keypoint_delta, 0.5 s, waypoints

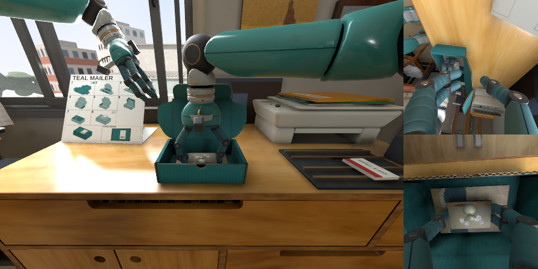R 0 199 315, 1 100 0, -100 1 1, 71, tips 0 -46 145, 12 42 146, -12 42 146. L -149 50 416, 51 85 -10, 1 11 99, 34, tips 0 26 145, 12 -25 147, -12 -25 146. Base. Head 0 23. Camera 228, 0 39 92, 100 0 0

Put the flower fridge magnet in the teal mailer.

R501478499516500500488501501t500492500i500509500m500509500 L500500500500499496500500505t500501499i500500500m500500500 E500499
